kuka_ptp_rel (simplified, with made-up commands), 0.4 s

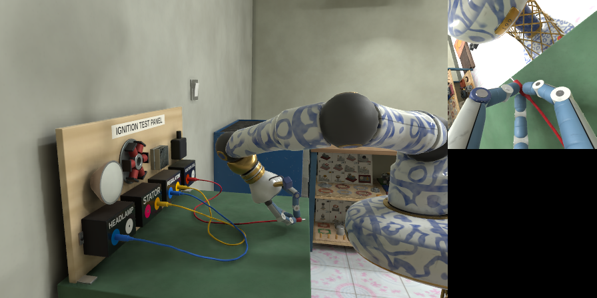R joints -58 78 -76 105 46 92 -61, 362 10 34, -60 -23 -77, 71 28 -64, 8, tips 0 -14 146, 11 3 144, -10 2 144. Torso joints 532. Base. Camera 339 888 378, 22 -96 -18, -97 -23 0

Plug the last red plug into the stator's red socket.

PTP_REL {A1 -5.49, A2 -2.50, A3 -1.34, A4 -2.48, A5 -5.92, A6 -3.67, A7 -7.42}
GRIP(0.0)
SET_torso({t1 -1.5})
